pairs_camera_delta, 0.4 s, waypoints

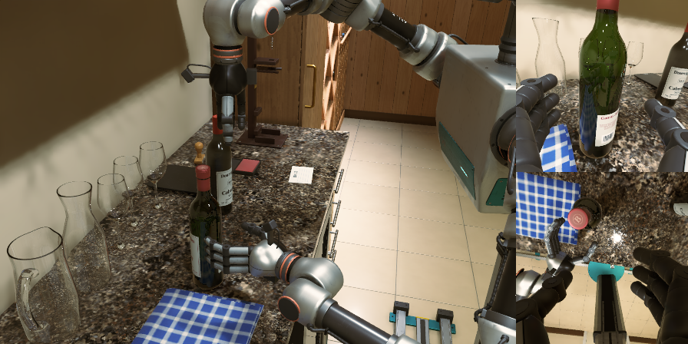R -60 -91 1048, 0 90 44, 1 -44 90, 70, tips 0 -44 145, 23 43 147, 0 44 147, -23 42 147. L -62 146 1080, -78 -28 56, 63 -34 70, 100, tips 0 60 145, 23 -58 147, 0 -58 146, -23 -58 147. Base. Camera 758, 0 -90 -44

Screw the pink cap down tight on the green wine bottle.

R: position x=-1 y=+2 z=+0 rotation rx=+0.0 ry=+0.1 rz=+0.0 grip=+1 thumb thumb_x=+0 thumb_y=+0 thumb_z=+0 index index_x=+0 index_y=+1 index_z=+0 middle middle_x=+0 middle_y=+0 middle_z=+0 ring ring_x=+0 ring_y=+0 ring_z=+0 | L: position x=+0 y=+0 z=+0 grip=+1 thumb thumb_x=+0 thumb_y=+0 thumb_z=+0 index index_x=+0 index_y=+0 index_z=+0 middle middle_x=+0 middle_y=+0 middle_z=+0 ring ring_x=+0 ring_y=-1 ring_z=+0 | base forward=+0 left=+0 turn_left=+0.0
